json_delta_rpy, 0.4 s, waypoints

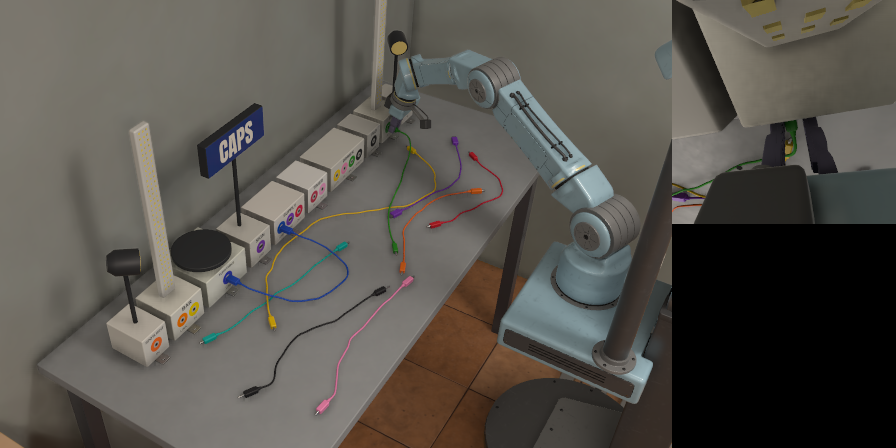R 724 -261 49, 26 1 -97, 1 -100 -1, 19. Base. Camera -167 1444 1286, 41 -65 -64, -84 -54 1

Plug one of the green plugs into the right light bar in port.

{"arm": {"position": {"x": -8.6, "y": 0.5, "z": 15.0}, "rotation": {"roll": 0.0, "pitch": 0.0, "yaw": 2.0}}, "base": {"forward": 0.1, "left": -0.1, "turn_left": 0.0}}
